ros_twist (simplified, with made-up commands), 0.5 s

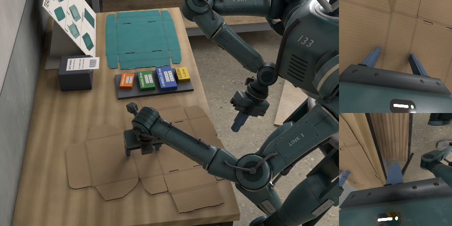R 253 -34 -6, 43 12 -89, -89 -13 -45, 0. L 561 49 18, 6 -43 -90, -99 -14 0, 78. Base. Camera 586 1024 970, -8 -76 -64, -99 12 -2

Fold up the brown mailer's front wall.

right_twist: {linear: {x: -0.001, y: 0.000, z: 0.000}, angular: {x: 0.00, y: 0.00, z: 0.00}}
right_gripper: {position: 0.000}
left_twist: {linear: {x: -0.096, y: 0.000, z: 0.002}, angular: {x: 0.00, y: 0.00, z: 0.00}}
left_gripper: {position: 0.080}
cmd_vel: {linear: {x: 0.000, y: 0.000}, angular: {z: 0.000}}
